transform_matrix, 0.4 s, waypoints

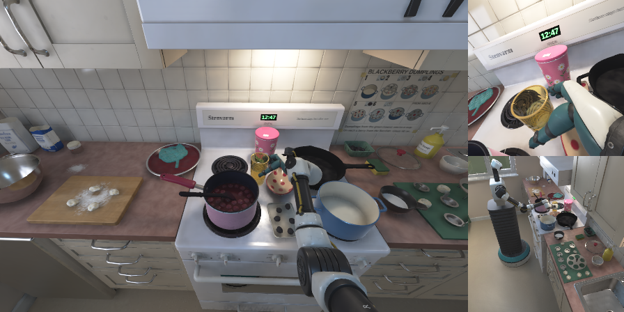R 703 -110 1018, 21 79 -57, 97 -26 0, 96, tips 15 -12 123, 21 106 124, 4 106 125, -13 107 122, -28 104 102. Base. Head 2 38. Camera 80 0 1564, 79 3 -62, 3 -100 0
matrix: 0.147 0.966 0.213 0.703 0.552 -0.259 0.792 -0.110 0.821 0.001 -0.571 1.018; gripper: 0.096; thumb: 0.015 -0.012 0.123; index: 0.021 0.106 0.124; middle: 0.004 0.106 0.125; ring: -0.013 0.107 0.122; little: -0.028 0.104 0.102
base: 0.000 0.000 0.000
head: 0.034 0.664

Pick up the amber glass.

matrix: 0.149 0.965 0.216 0.709 0.553 -0.262 0.791 -0.085 0.820 0.002 -0.573 1.002
